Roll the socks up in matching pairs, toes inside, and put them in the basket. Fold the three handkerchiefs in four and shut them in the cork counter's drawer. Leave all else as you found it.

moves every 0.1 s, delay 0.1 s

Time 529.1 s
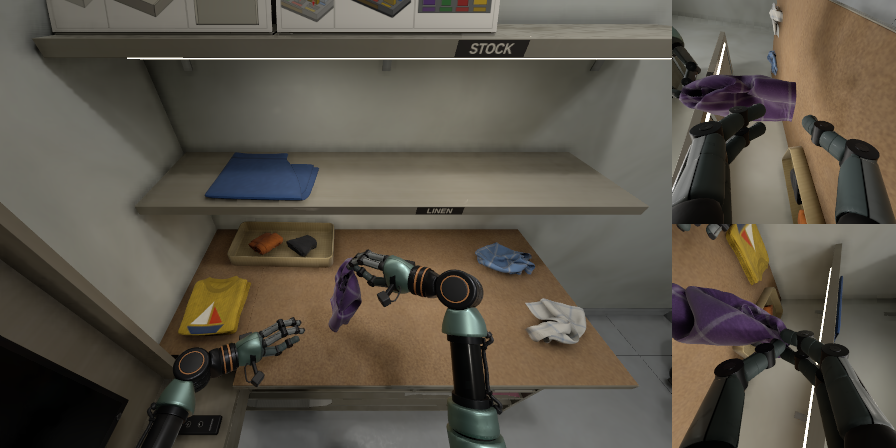C542 R511623350424537554470407522000t500493646i512504646m488502647e552636247 L472666328586526545477597488040t500529645i512472647m488472646e421633224 E500542

hold
hold
hold
hold
hold
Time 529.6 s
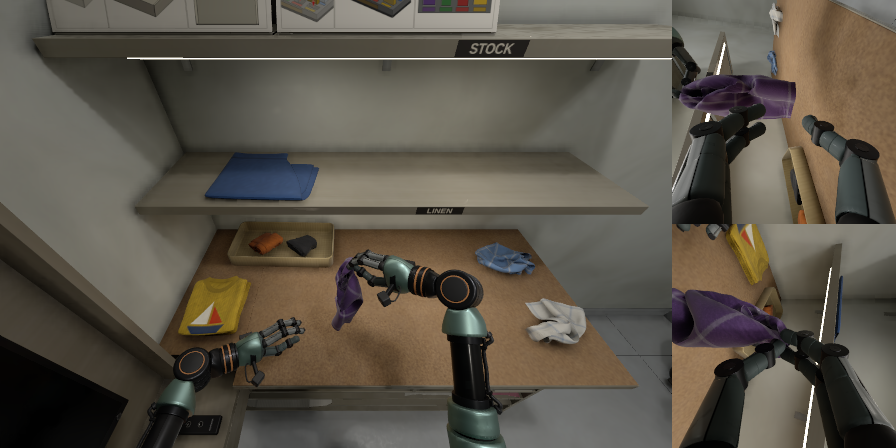C542 R511623350424537554470407522000t500493646i512504646m488502647e552636247 L472666328586526545477597488040t500529645i512472647m488472646e421633224 E500542

hold
hold
hold
hold
hold
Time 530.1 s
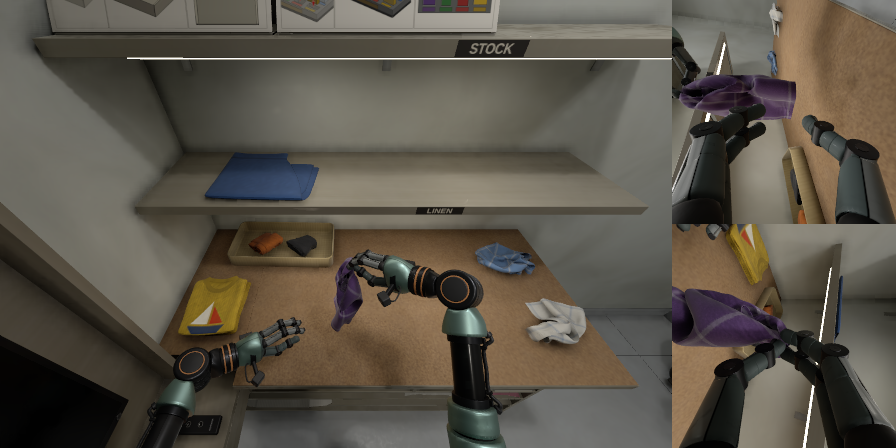C542 R511623350424537554470407522000t500493646i512504646m488502647e552636247 L472666328586526545477597488040t500529645i512472647m488472646e421633224 E500542

hold
hold
hold
hold
hold
hold
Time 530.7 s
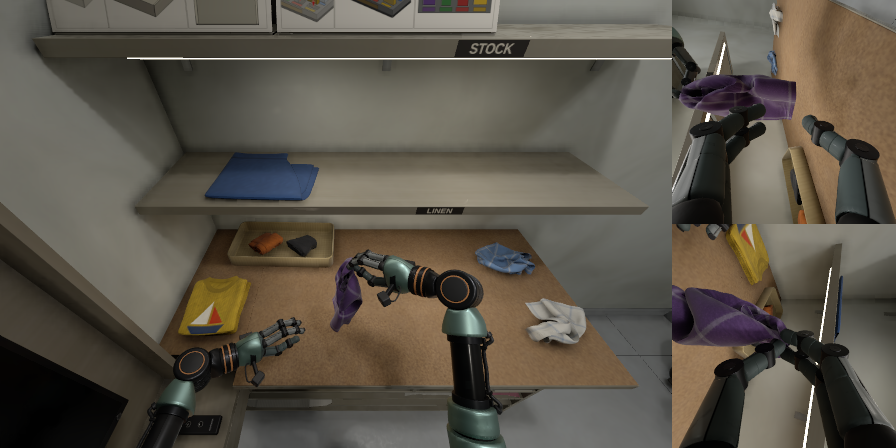C542 R511623350424537554470407522000t500493646i512504646m488502647e552636247 L472666328586526545477597488040t500529645i512472647m488472646e421633224 E500542

hold
hold
hold
R501498498504496497500 L500500499496499498500
R502498497508492495500 L499500500491498496500
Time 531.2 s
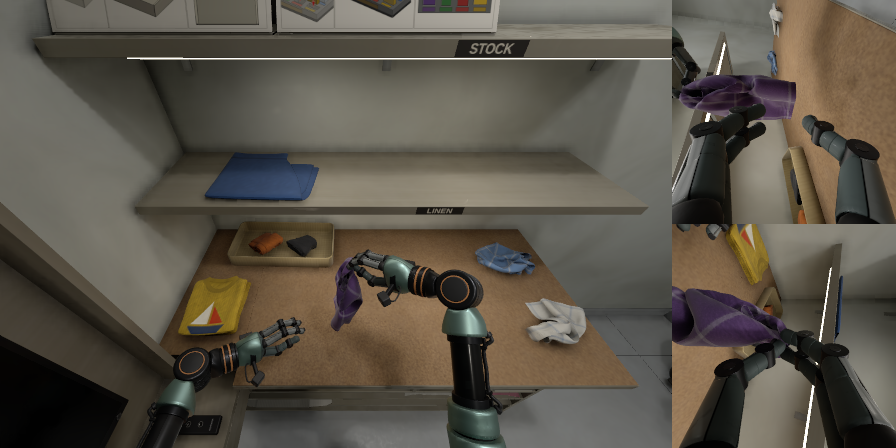C542 R511623350424537554469407521000t500493646i512504646m488502647e552636247 L472666328586526545477597488040t500529645i512472647m488472646e421633224 E500542

R503498497509491494500 L499500500489498495500
R503497497509491495500 L499500499489498495500
R502497497510491495500 L500501499489498495500
R502497497510491494500 L499501499489499495500
R502497497509491494500 L499500499489499495500
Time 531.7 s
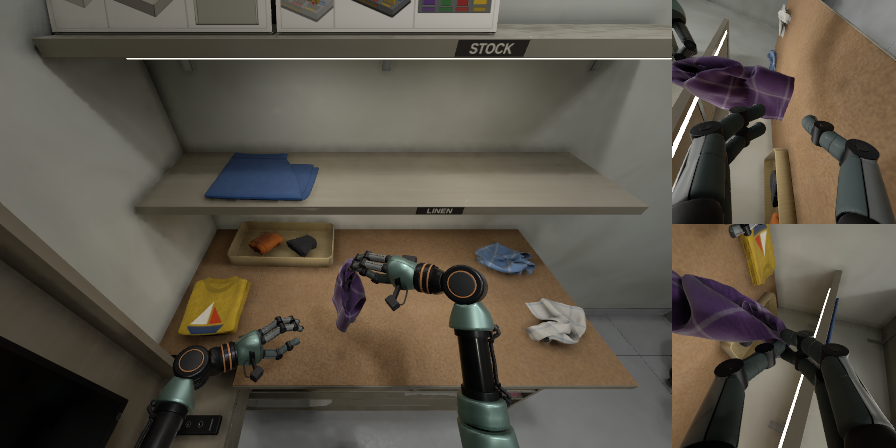C542 R512622349420537547458409500000t500493646i512504646m488502647e558635249 L472667328586527543487594468040t500529645i512472647m488472646e420633225 E500542

R502497497509490494500 L499500499488498495500
R503498497510490495500 L499501499489498495500
R503497496510491495500 L499501499489498495500
R502497496510491494500 L499500499489498495500
R502497497510491494500 L499500499489498495500
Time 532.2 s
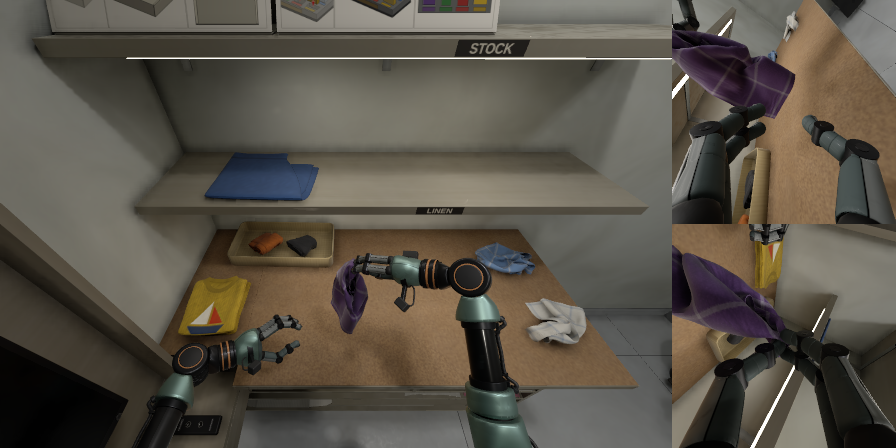C542 R513621347416538540451416477000t500493646i512504646m488502647e563635253 L471667328588528540496586449040t500529645i512472647m488472646e419633227 E500542

R502497497509491495500 L499500499489498495500
R502497497509491495500 L499501500489498495500
R502497497509491494500 L499501500489498495500
R502498497509491494500 L500501499489498495500
R502497497510491494500 L499500499489498495500
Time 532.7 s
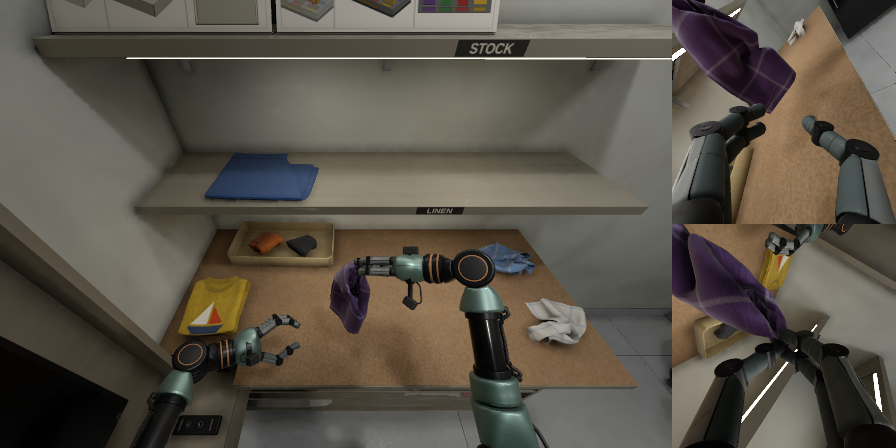C542 R514620346415541533448427455000t500493646i512504646m488502647e565634257 L471668328589527537506574433040t500529645i512472647m488472646e419633229 E500542

R502497496510491494500 L499500499489498494500
R502497496510491495500 L499500499489499495500
R502497497509491495500 L499501499489499495500
R502497497509490494500 L499501499489498495500
R502497497509491494500 L499501499489498495500
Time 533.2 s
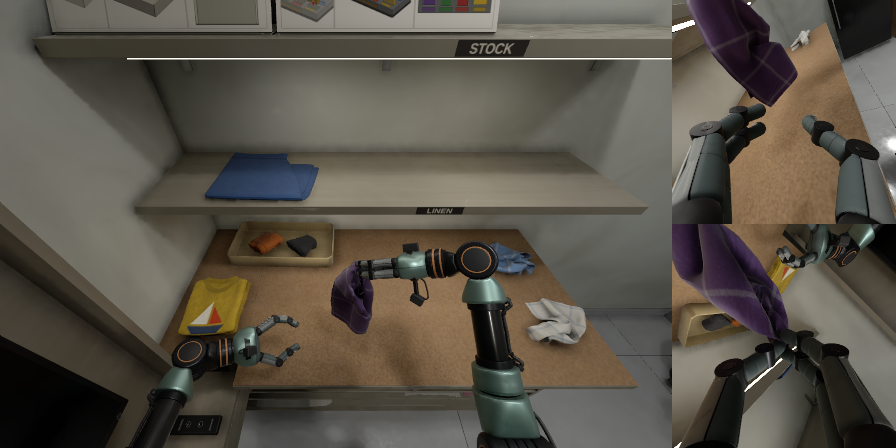C542 R514619345414544526451442435000t500493646i512504646m488502647e567632260 L470669328590526534514557419040t500529645i512472647m488472646e418634231 E500542

R502497497509491494500 L499500499490498495500
R502497497510491494500 L499500499489498495500
R502497497510491495500 L499501499489498495500
R502497496509491495500 L499501499489498495500
R502497496509491494500 L499501499489498495500
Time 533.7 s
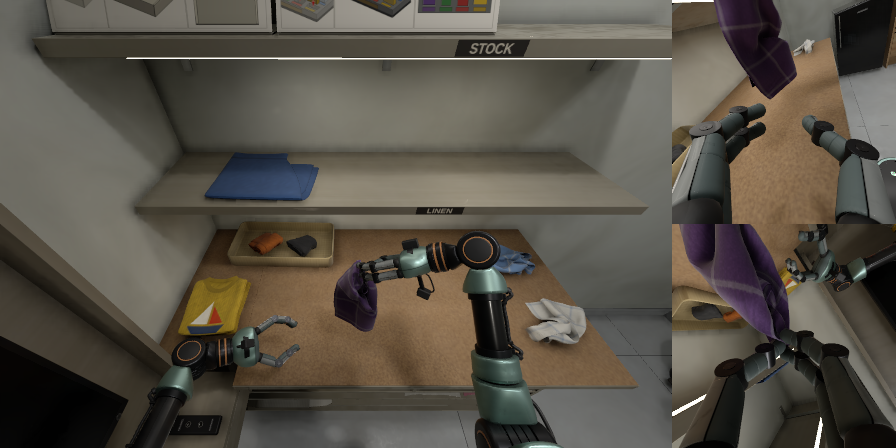C542 R515618344415549519458459419000t500493646i512504646m488502647e567631264 L470670328591525533522538410040t500529645i512472647m488472646e418634232 E500542

R501497497510491494500 L499500499489498495500
R501497497510491494500 L499500499489498495500
R501497497509490494500 L499501499489499495500
R502496496509491495500 L499501499489499495500
R502497497509491495500 L499501500489498495500
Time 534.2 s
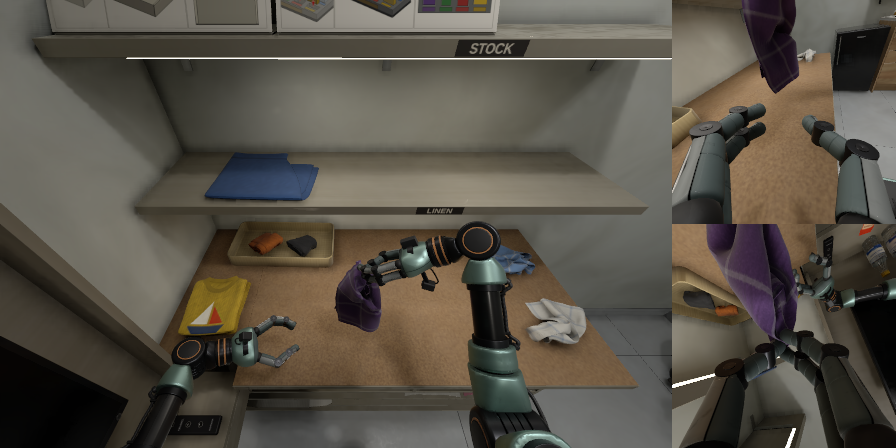C542 R516617343418556514469478407000t500493646i512504646m488502647e566630268 L469670328592523530527517405040t500529645i512472647m488472646e418634234 E500542

R502497497510491494500 L499500499490498495500
R501497496509491495500 L500500499491498496500
R501497497506494497500 L500500499493499497500
hold
L500499499500500500500
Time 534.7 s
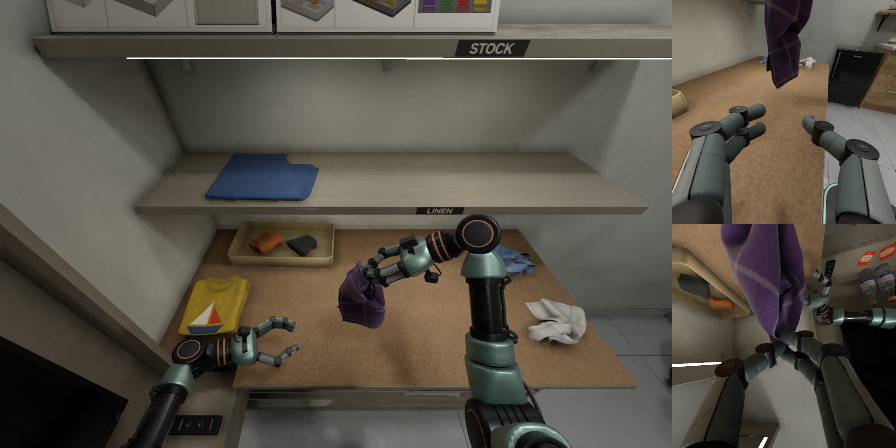C542 R517616341421560511481493402000t500493646i512504646m488502647e565629271 L469671328593521530530500405040t500529645i512472647m488472646e418634235 E500542

hold
hold
hold
hold
hold
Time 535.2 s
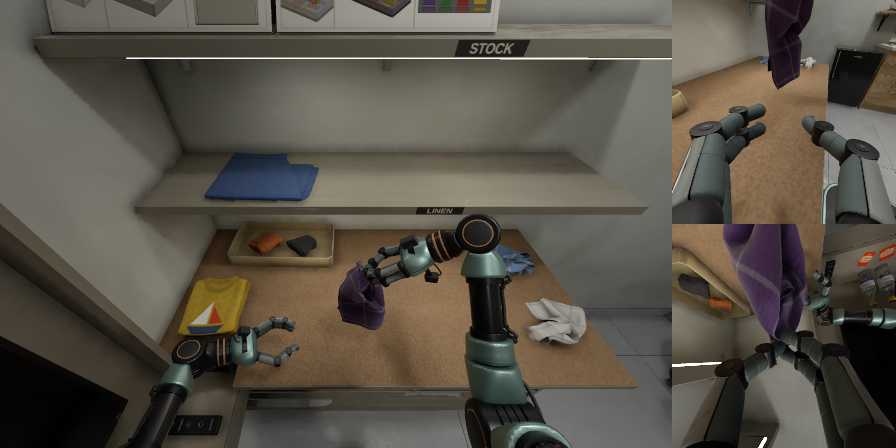C542 R517616341421560511481493402000t500493646i512504646m488502647e565628271 L469671328593521530530500405040t500529645i512472647m488472646e418634235 E500542

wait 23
L506501504500503499500t500496500i500505500m500504500
L513502509500506497500t500495500i500506500m500505500
L517503513501508497500t500495500i500506500
L517503513501508497500t500496500m500505500
L516502512500508497500t500495499i500504499
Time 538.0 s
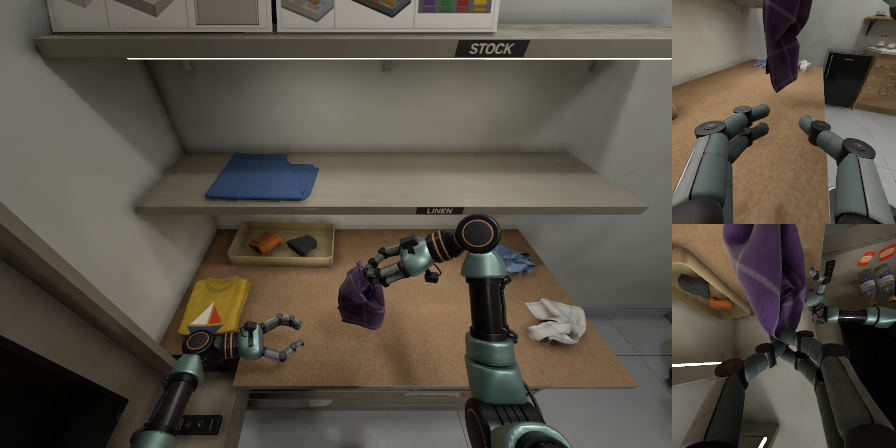C542 R517617342421560511481493402000t500493646i512504646m488502647e565628271 L473672331596518523524500403031t500525645i512477647m488476646e422634243 E500542

L516503511500508497500t500499500i500501500m500502500
L516503511501508497500
L516502511501508497500
L515502511500508498500
L516503511500508498500
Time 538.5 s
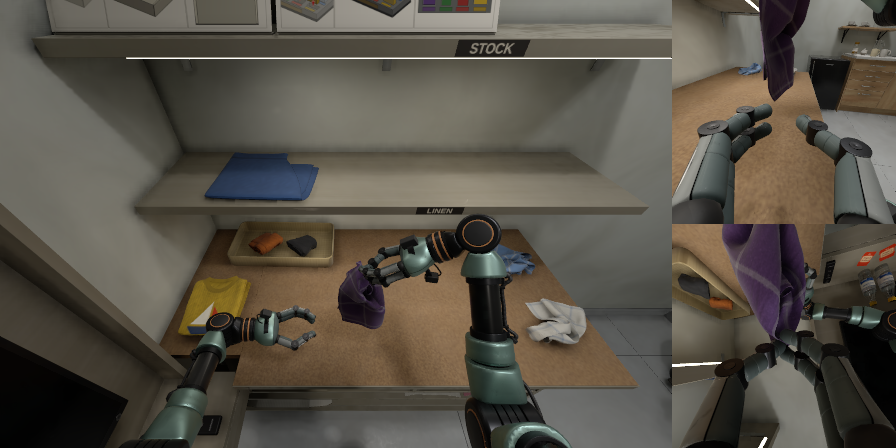C542 R517616341421560511481493402000t500493646i512504646m488502647e565628271 L481674338599512509509500400026t500522645i512479647m488479646e429632260 E500542

L515503511501508497500
L514502510501507497500
L512500506500505499500
L511499501
L510499498
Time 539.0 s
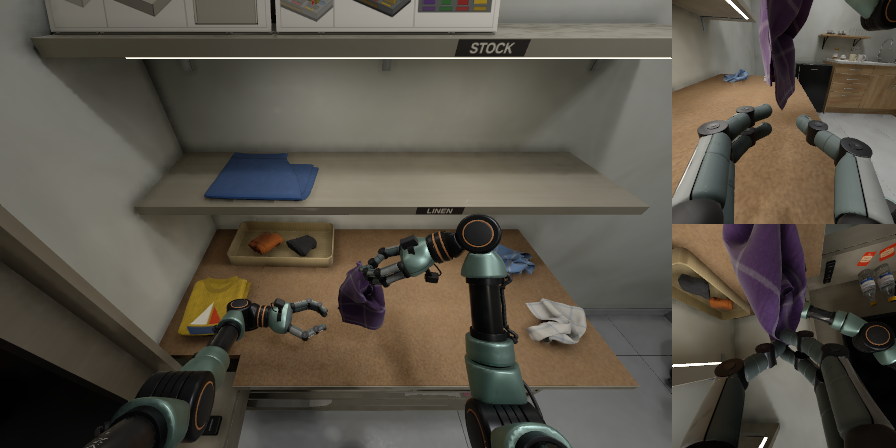C542 R517617341421560511481493402000t500493645i512504646m488502647e565628270 L489675343600507496496500400026t500522645i512479647m488479646e435623281 E500542

L509498498
L508498498
L509499498
L509499498
L509498499
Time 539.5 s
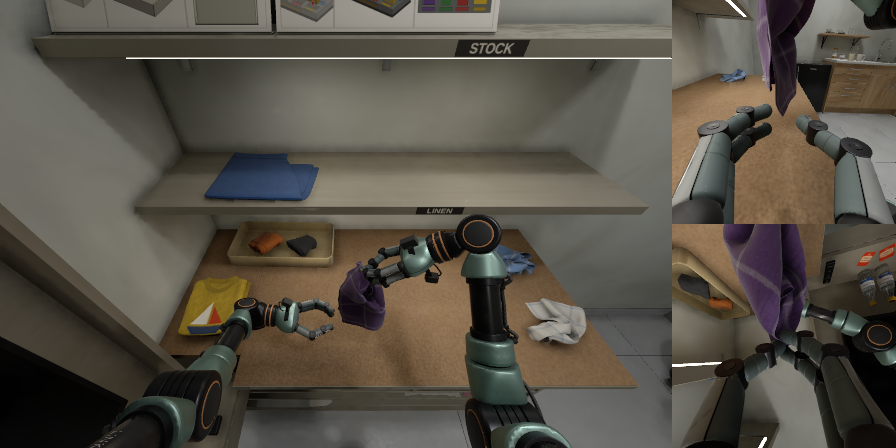C542 R517617341421560511481493402000t500493645i512504646m488502647e565629270 L494675343600507496496500400026t500522645i512479647m488479646e438624280 E500542

L509498498
L509498498
L509498498
L510498498
L509498498
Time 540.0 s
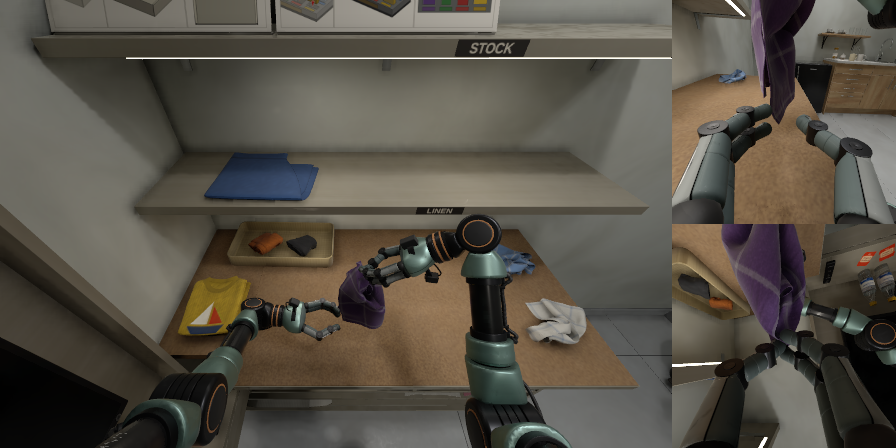C542 R517616341421560511481493402000t500493645i512504646m488502647e565629270 L499675342600507496496500400026t500522645i512479647m488479646e440625279 E500542

L509498498
L509498499
L509498498
L509498498
L509499498
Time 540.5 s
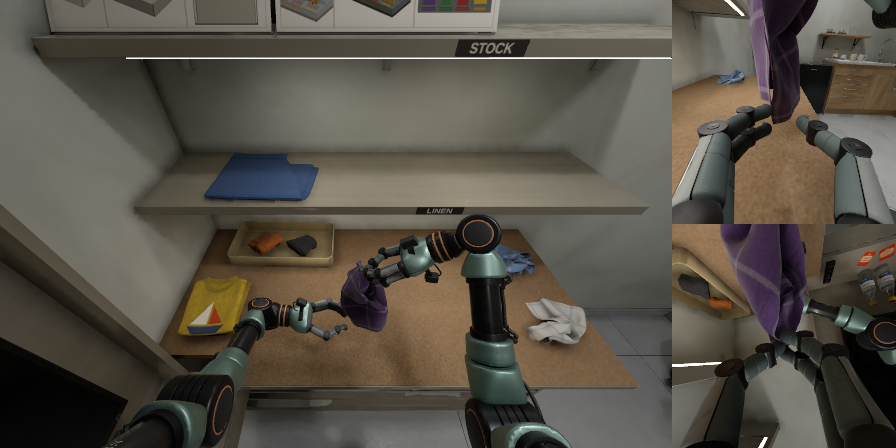C542 R517617341421560511481493402000t500493645i512504646m488502647e565629270 L504674342600507496496500400026t500522645i512479647m488479646e442625278 E500542

L506499498
hold
L500498499
L500498499
hold
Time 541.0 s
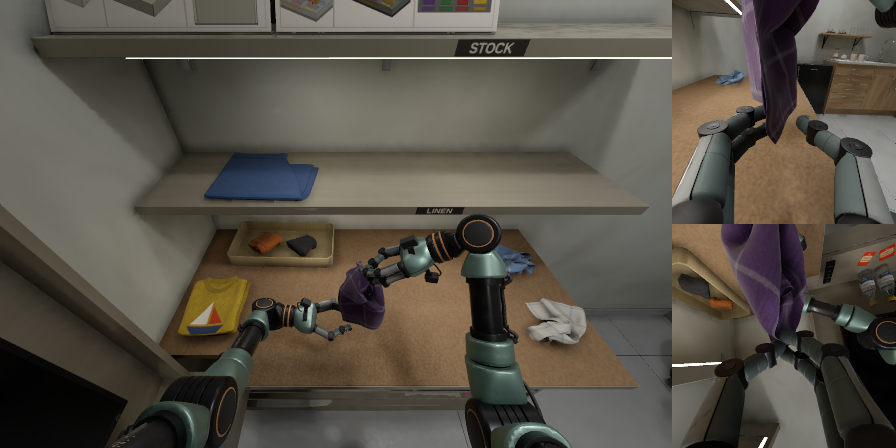C542 R517617341421560511481493402000t500493645i512504646m488502647e565629270 L506674342600507496496500400026t500522645i512479647m488479646e443625278 E500542

hold
hold
L500498498
hold
hold
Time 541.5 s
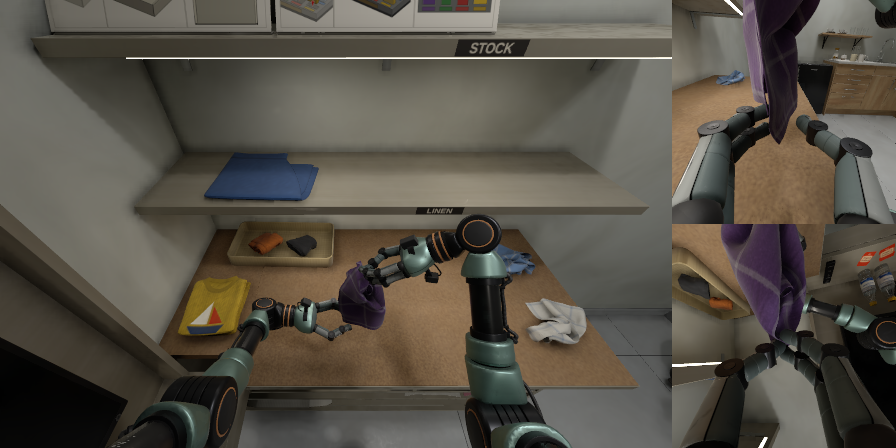C542 R517617341421560511481493402000t500493645i512504646m488502647e565629270 L506674342600507496496500400026t500522645i512479647m488479646e444625278 E500542

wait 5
Lt500495500i500506500m500505500
hold
Lt500495500i500506500
Lt500495500i500506499m500505500
Lt500495500i500506499m500505500
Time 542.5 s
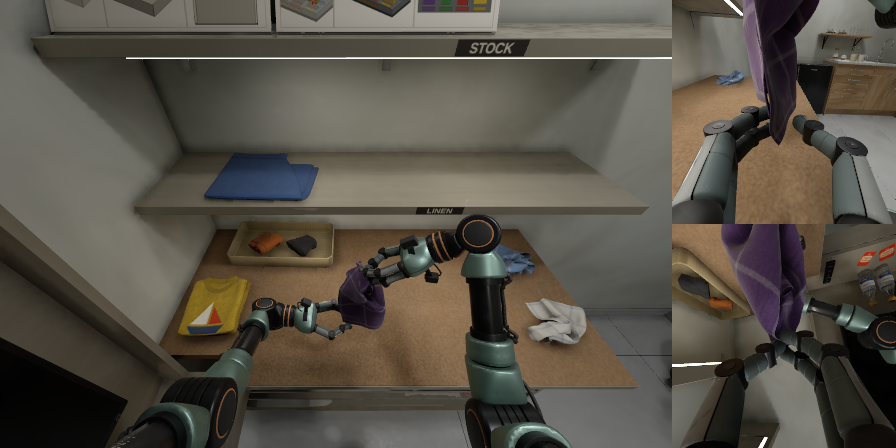C542 R517617341421560511481493402000t500493645i512504646m488502647e565629270 L506674342600507496496500400017t500518645i512484647m488483646e444625278 E500542

Lt500495500i500506500m500505500
Lt500495500m500505500
Lt500495500i500504500m500505500
Lt500495500i500505500m500505500
Lt500495500i500505500m500505500
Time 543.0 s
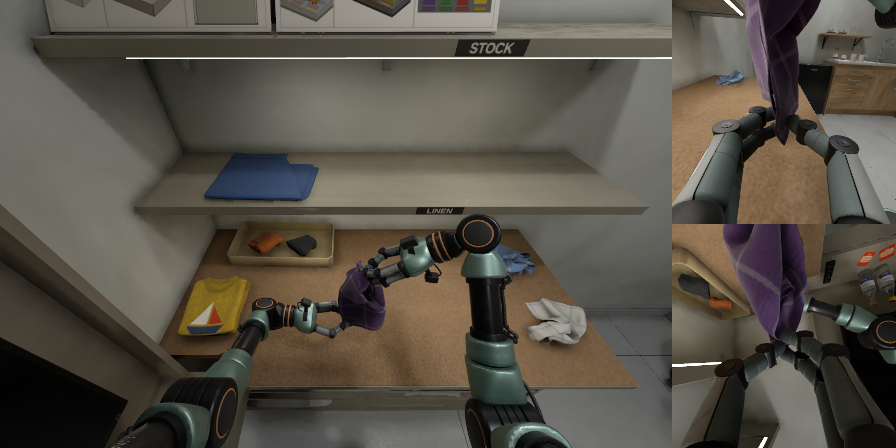C542 R517617341421560511481493402000t500493645i512504646m488502647e565629270 L506674342600507496496500400003t500510645i512491647m488490647e444625278 E500542

Lt500495500i500505500m500505500
Lt500495500i500506500m500505500
Lt500494500m500506500
Lt500496498i500504498m500503498
Lt500485492i500513493m500512494
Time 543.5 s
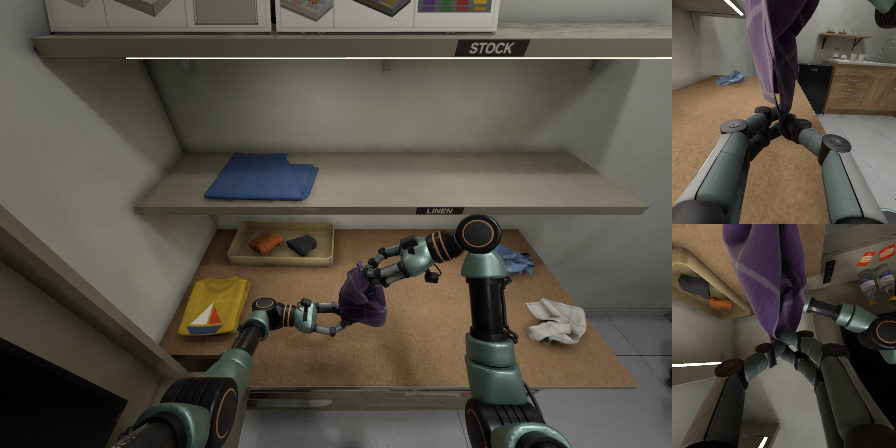C542 R517617341421560511481493402000t500493645i512504646m488502647e565629270 L506674342600507496496500400000t500507647i512495649m488494648e444625278 E500542

Lt500476486i500521489m500520490
Lt500472483i500524487m500523488
Li500523488
L500499499t500474484
hold
hold
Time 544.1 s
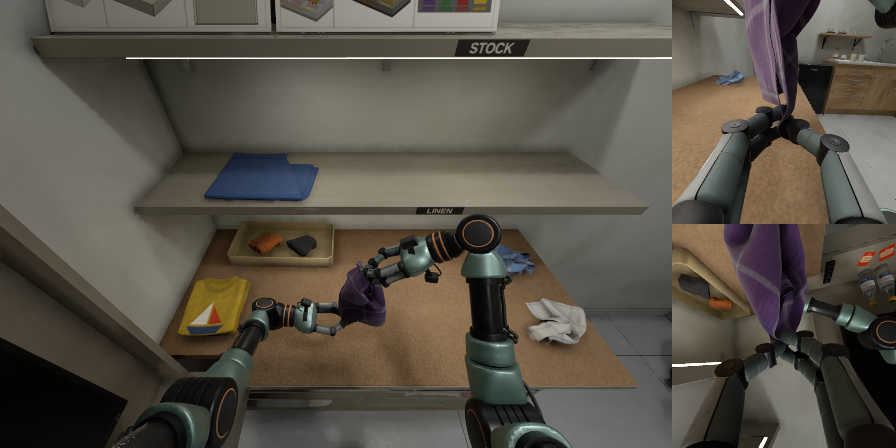C542 R517617341421560511481493402000t500493645i512504646m488502647e565629270 L506674342600507496496500400000t500504646i512497647m488497647e444625278 E500542

hold
L501499499
hold
hold
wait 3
R502501499497503501500 L495492498500499501500
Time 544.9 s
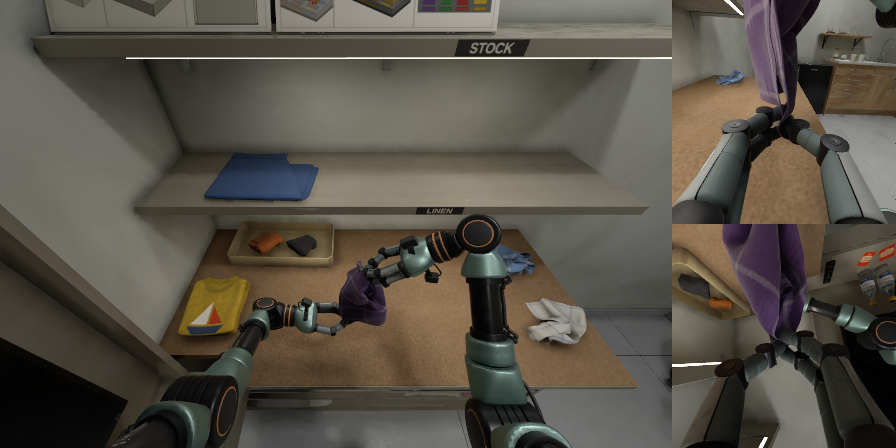C542 R517617341421560511481493402000t500493645i512504646m488502647e565629270 L507674342600507496496500400000t500504646i512497647m488497647e444625278 E500542

R505503499495505502500 L491484498500498501500
R506504498494506502500 L488480497500498502500
R506504498494505503500 L488480497500498502500
R506505499493505503500 L488481498500497502500
R506505499493506503500 L488482498500497501500
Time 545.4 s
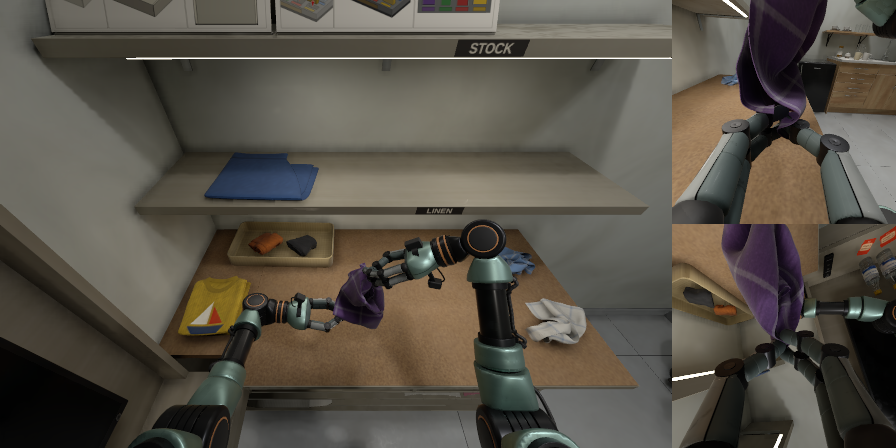C542 R519619341419558512473483405000t500493645i512504646m488501647e569629268 L502667342599511499499500400000t500504646i512497647m488497647e442630269 E500542

R506505499493506503500 L488481498500498501500
R506504499494505503500 L488481498500498502500
R506504499493505502500 L488481498501498502500
R505504498493506502500 L489482498501498501500
R506505498494506503500 L489481498500497501500
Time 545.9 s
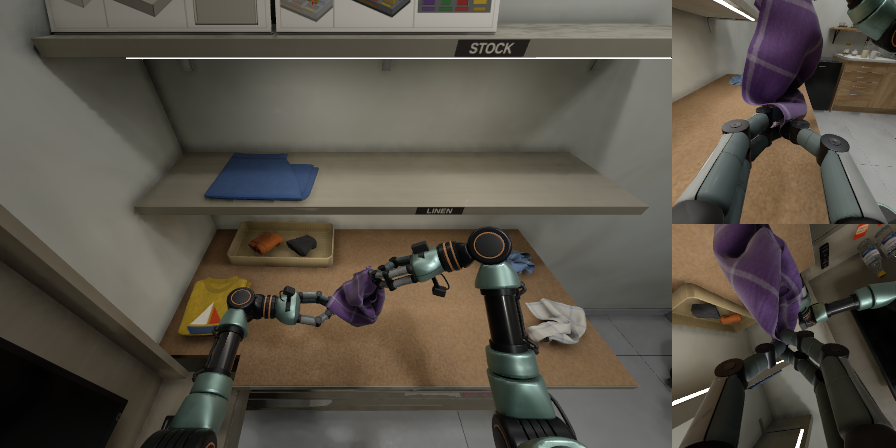C542 R522621341418556513465469411000t500493645i512504646m488501647e574629265 L496657341599514504504500400000t500504646i512497647m488497647e438633261 E500542

R506504499494505503500 L489481498500497502500
R506504499493505503500 L489482498500498502500
R506505499493506503500 L489481498500498502500
R506508498493506504500 L494481498500497502500
R506510498491506504500 L499480498500497502500
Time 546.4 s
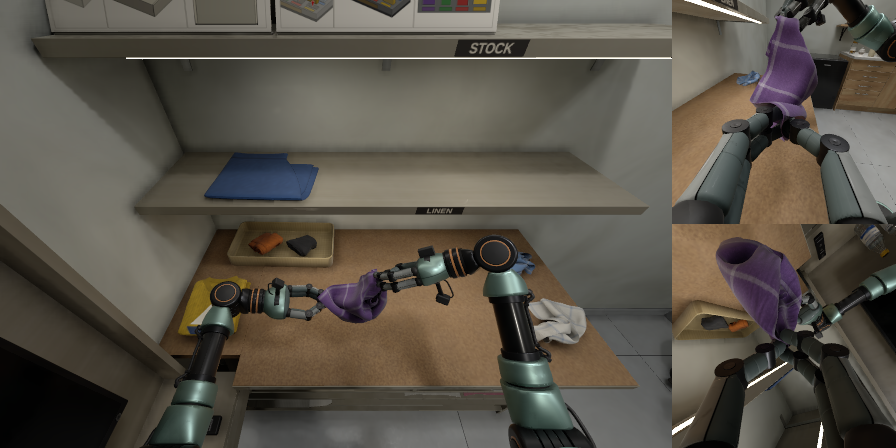C542 R526624341416553515458457420000t500493645i512504646m488501647e579629262 L490648341598518508508500400000t500504646i512497647m488497647e433634257 E500542

R507512497490506505500 L502479498500497503500
R508512498490507505500 L503479498499496503500
R507512498491507505500 L503479498499496503500
R507513498491506505500 L502479498500497502500
R507512497490506505500 L501479498500497502500m500520489
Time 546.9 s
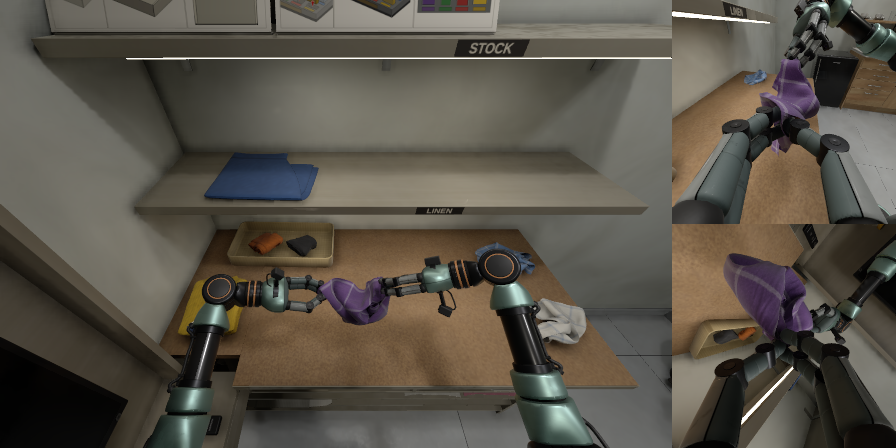C542 R530632341413547516454439435000t500493645i512504646m488500647e585629256 L491636341596524515515500401000t500504646i512497647m488497647e434635253 E500542

R506512498490507505500 L501479498500496503500
R506512498490507505500 L502479498499496503500
R507512497490506505500 L502479498499497503500
R507512497491506505500 L502479498500497503500
R506512498491506505500 L502480498500497503500
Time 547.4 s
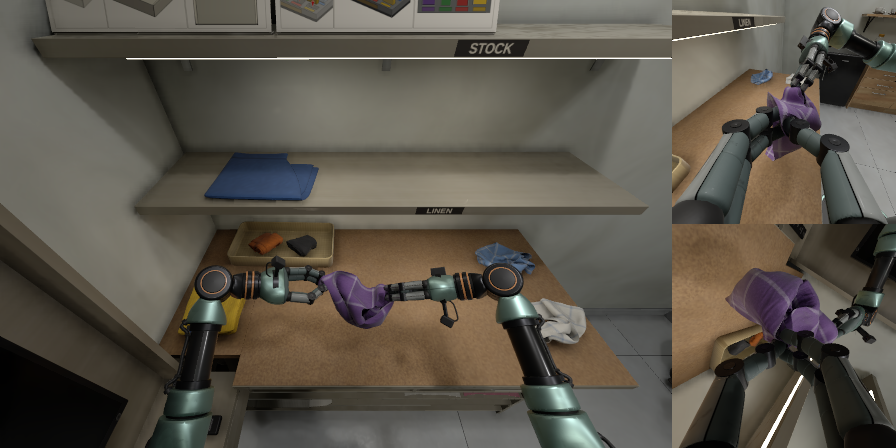C542 R533638340411542519455424453000t500493645i512504646m488500647e588629251 L492626340593529521522500402000t500504646i512497647m488498646e436635253 E500542

R504507499494504503500 L501488498500498502500
R501502499 L500495499
hold
hold
hold
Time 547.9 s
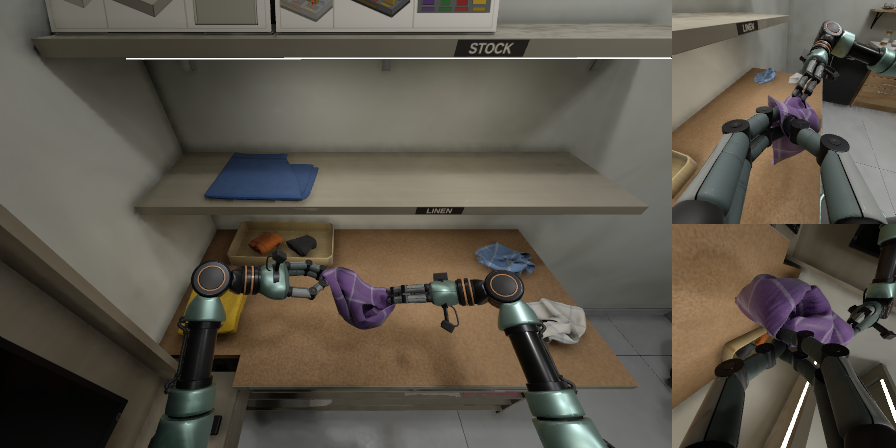C542 R534641340411540519455421459000t500493645i512504646m488500647e588629250 L492623340592531522524500403000t500504646i512497647m488498646e437635253 E500542

hold
R501499498498501501500t500525485m500481489 L500498499
R502500498496502502500t500516490i500489493m500490493 L500497499
R503501498495503502500t500496498i500507499m500510499 L500496499
R503501498495503502500t500480500i500519500m500520500 L499495498
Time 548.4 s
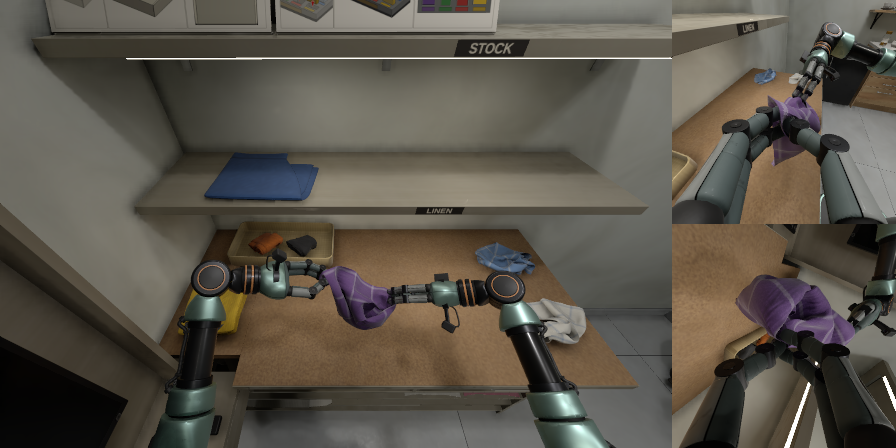C542 R535641340410540520456418463000t500494645i512505646m488501646e589629250 L492623340592531522523500403000t500504646i512497647m488498646e437635254 E500542

R503501498495503502500t500476501i500522501m500526501 L499495498
R502501498495503502500i500519501m500522500 L499496499
R502500498495503503500t500492500i500510500m500512500 L500496499
R503501498495503503500i500504500 L500496499
R504507495495504504500 L500493499500499500500
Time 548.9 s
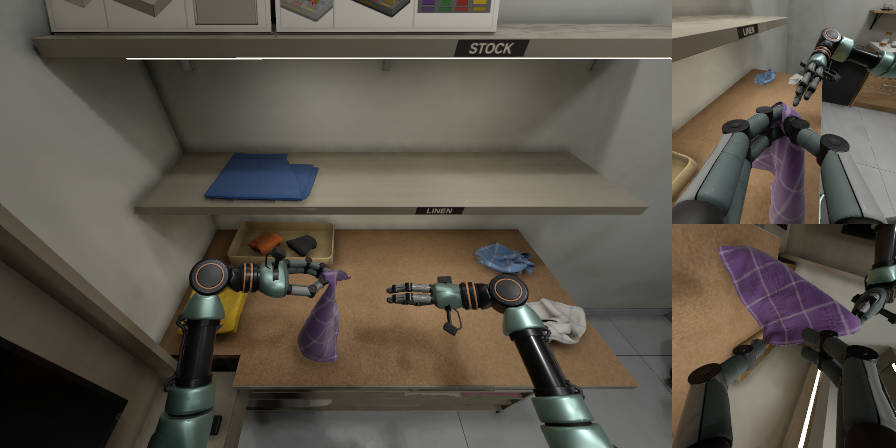C542 R537642339410537521458413474040t500470645i512528646m488528646e591628248 L492621340592531522523500403000t500504646i512497647m488498646e437635254 E500542

R504512492495504505500 L501490499500498501500
R504515490495504505500 L502489498
R504514491495504506500 L503489498499499502500
R503515491495504506500 L502489499499499502500
R504515491495505506500 L502488499
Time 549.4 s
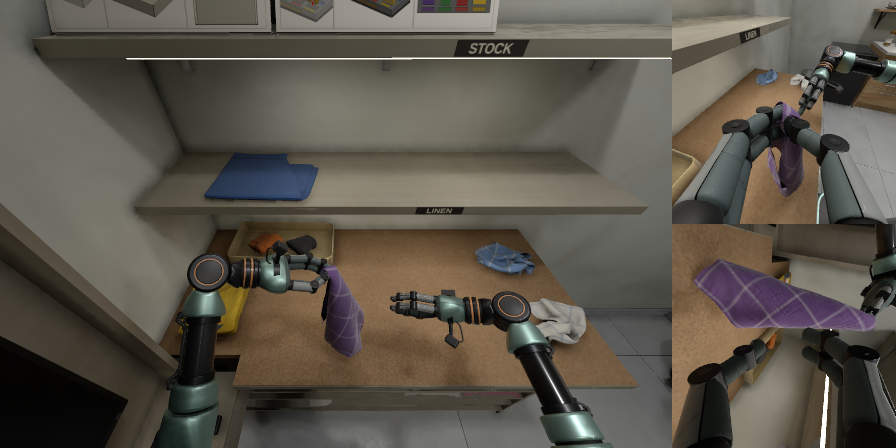C542 R539648336408531524465408484040t500471645i512528646m488528646e592628243 L493616340591533524526500403000t500504646i512497647m488498646e439634256 E500542

R503515490495504505500 L502489499500499501500
R504515490495504505500 L502489499500498501500
R503515490495504506500 L502488499500498501500
R504515491495505506500 L502489498
R504514491495504506500 L502489498499499501500
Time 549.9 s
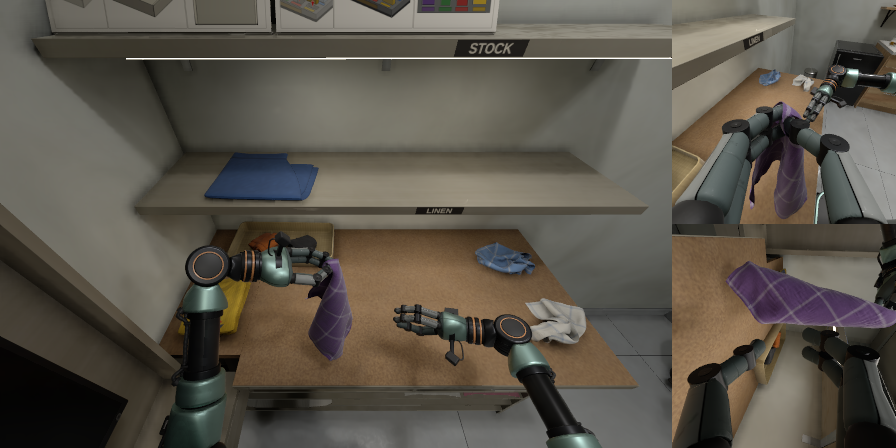C542 R541657331407523530475403497040t500471645i512528646m488528646e592629236 L495610340590535527528500404000t500504646i512497647m488498646e444634258 E500542

R503514491495504505500 L502489499499498502500
R503514490495504505500 L502489499
R503514491495504505500 L502490499500499501500
R502508494 L501493498
R500503497499501501500
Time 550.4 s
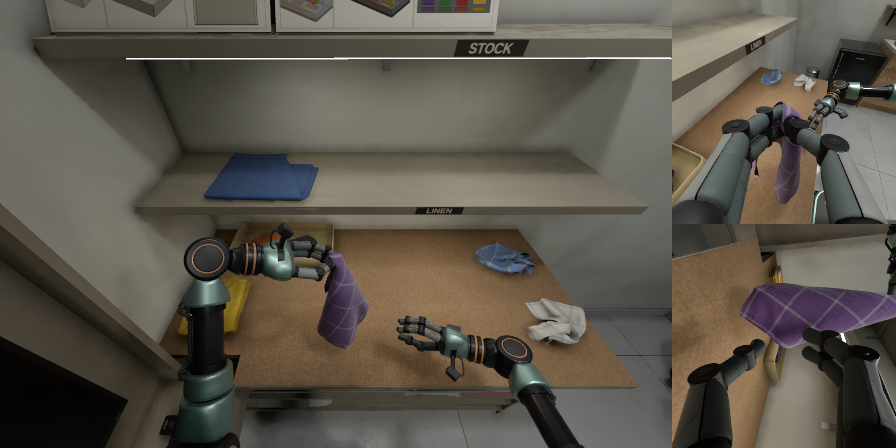C542 R543664327408517534484402506040t500471645i512528646m488528646e591629232 L496606340588538528530500405000t500504646i512497647m488498646e448632261 E500542

hold
hold
hold
L499499499
hold
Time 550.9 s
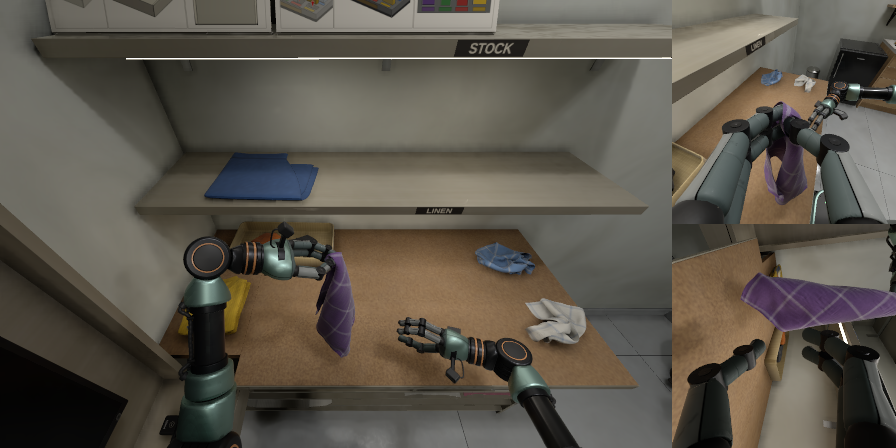C542 R543665327408518534484402506040t500471645i512528646m488528646e591629232 L496606340588537528530500405000t500504646i512497647m488498646e448632261 E500542

L499499500
hold
hold
hold
hold
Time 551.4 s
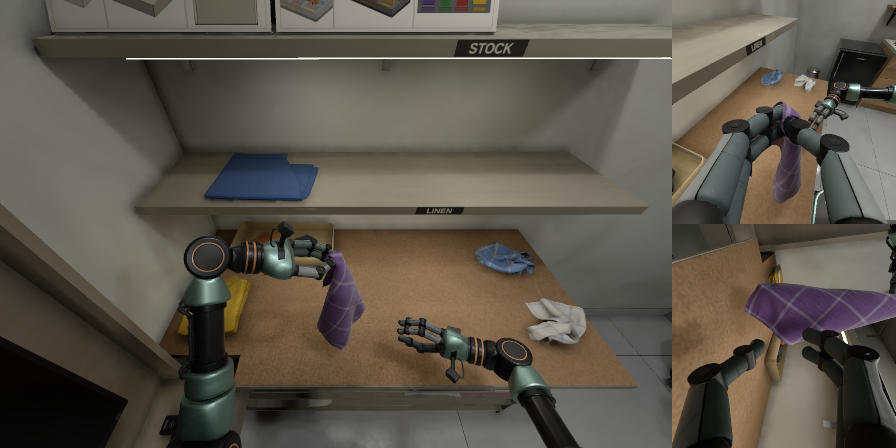C542 R543665327408518534484402506040t500471645i512528646m488528646e591629232 L496606341588537528530500405000t500504646i512497647m488498646e448632261 E500542

hold
hold
hold
hold
hold
